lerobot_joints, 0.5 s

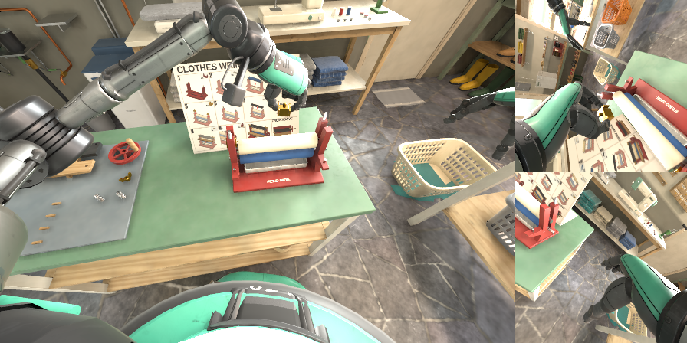R joints 65 94 -58 103 102 -56 -14, 465 -437 252, 0 1 -100, 93 36 0, 96, tips 15 -12 123, 21 106 124, 4 106 125, -13 107 122, -28 104 102. L joints 75 34 -61 108 73 -69 -29, 493 -13 277, 41 2 -91, -3 100 1, 14, tips 15 -27 124, 16 -66 125, 6 -45 63, -10 -42 56, -22 -42 51. Torso joints 282. Base. Head 6 50. Camera 113 8 546, 57 7 -82, 11 -99 -1
{"right_j1.pos": 65.4, "right_j2.pos": 94.4, "right_j3.pos": -58.0, "right_j4.pos": 103.1, "right_j5.pos": 101.9, "right_j6.pos": -55.9, "right_j7.pos": -14.1, "right_grip.pos": 100, "right_thumb_x.pos": 15.0, "right_thumb_y.pos": -12.1, "right_thumb_z.pos": 123.1, "right_index_x.pos": 21.1, "right_index_y.pos": 105.7, "right_index_z.pos": 124.2, "right_middle_x.pos": 4.0, "right_middle_y.pos": 106.3, "right_middle_z.pos": 125.3, "right_ring_x.pos": -12.5, "right_ring_y.pos": 106.7, "right_ring_z.pos": 121.6, "right_little_x.pos": -28.1, "right_little_y.pos": 104.4, "right_little_z.pos": 102.2, "left_j1.pos": 75.0, "left_j2.pos": 33.8, "left_j3.pos": -61.0, "left_j4.pos": 108.0, "left_j5.pos": 72.9, "left_j6.pos": -68.9, "left_j7.pos": -29.0, "left_grip.pos": 14, "left_thumb_x.pos": 14.9, "left_thumb_y.pos": -26.9, "left_thumb_z.pos": 123.9, "left_index_x.pos": 15.7, "left_index_y.pos": -66.0, "left_index_z.pos": 124.8, "left_middle_x.pos": 6.5, "left_middle_y.pos": -44.8, "left_middle_z.pos": 62.6, "left_ring_x.pos": -10.1, "left_ring_y.pos": -42.2, "left_ring_z.pos": 56.1, "left_little_x.pos": -21.8, "left_little_y.pos": -41.8, "left_little_z.pos": 51.3, "t1.pos": 281.7, "forward.pos": 0.0, "left.pos": 0.0, "turn_left.pos": 0.0, "pan.pos": 6.1, "tilt.pos": 49.9}

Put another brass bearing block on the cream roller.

{"right_j1.pos": 65.4, "right_j2.pos": 94.5, "right_j3.pos": -58.0, "right_j4.pos": 103.2, "right_j5.pos": 101.9, "right_j6.pos": -55.9, "right_j7.pos": -14.1, "right_grip.pos": 100, "right_thumb_x.pos": 14.9, "right_thumb_y.pos": -12.0, "right_thumb_z.pos": 123.1, "right_index_x.pos": 21.1, "right_index_y.pos": 105.6, "right_index_z.pos": 124.3, "right_middle_x.pos": 3.9, "right_middle_y.pos": 106.3, "right_middle_z.pos": 125.3, "right_ring_x.pos": -12.6, "right_ring_y.pos": 106.7, "right_ring_z.pos": 121.6, "right_little_x.pos": -28.2, "right_little_y.pos": 104.3, "right_little_z.pos": 102.2, "left_j1.pos": 80.0, "left_j2.pos": 9.4, "left_j3.pos": -68.0, "left_j4.pos": 85.1, "left_j5.pos": 57.2, "left_j6.pos": -66.5, "left_j7.pos": -16.1, "left_grip.pos": 0, "left_thumb_x.pos": 16.3, "left_thumb_y.pos": -46.2, "left_thumb_z.pos": 118.7, "left_index_x.pos": 18.5, "left_index_y.pos": -46.1, "left_index_z.pos": 118.0, "left_middle_x.pos": 6.5, "left_middle_y.pos": -44.8, "left_middle_z.pos": 62.6, "left_ring_x.pos": -10.6, "left_ring_y.pos": -41.7, "left_ring_z.pos": 56.6, "left_little_x.pos": -21.2, "left_little_y.pos": -41.0, "left_little_z.pos": 51.8, "t1.pos": 281.7, "forward.pos": 0.0, "left.pos": 0.0, "turn_left.pos": 0.0, "pan.pos": 6.1, "tilt.pos": 49.9}
